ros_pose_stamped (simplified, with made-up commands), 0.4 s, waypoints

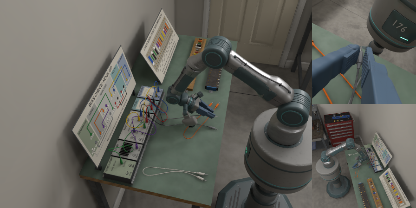R 382 -88 80, -81 -18 -56, -26 96 7, 10. Base. Camera 252 995 1328, 26 -63 -73, -94 -33 -5
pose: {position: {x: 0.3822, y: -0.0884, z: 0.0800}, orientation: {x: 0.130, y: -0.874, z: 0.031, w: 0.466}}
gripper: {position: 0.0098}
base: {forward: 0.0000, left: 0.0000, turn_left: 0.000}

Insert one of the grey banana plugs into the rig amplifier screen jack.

pose: {position: {x: 0.4221, y: -0.0563, z: 0.1198}, orientation: {x: 0.123, y: -0.931, z: 0.065, w: 0.338}}
gripper: {position: 0.0004}
base: {forward: -0.0001, left: 0.0006, turn_left: 0.000}
